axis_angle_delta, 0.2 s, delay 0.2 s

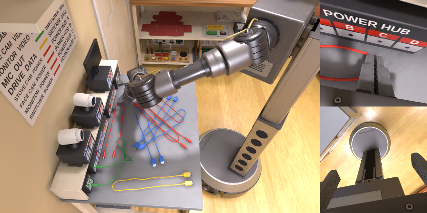R 294 -119 512, 0 0 -100, 0 -100 0, 110. L 596 440 27, 55 36 -75, 55 -84 0, 2. Base. Camera -53 916 924, 39 -50 -78, -80 -60 -1

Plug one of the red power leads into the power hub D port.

right position: 0.0 -0.1 0.0
left position: -2.5 -4.6 4.7; rotation: 0.62 0.41 0.67 0.2; gripper: 0.0
base: 0.0 0.0 0.0
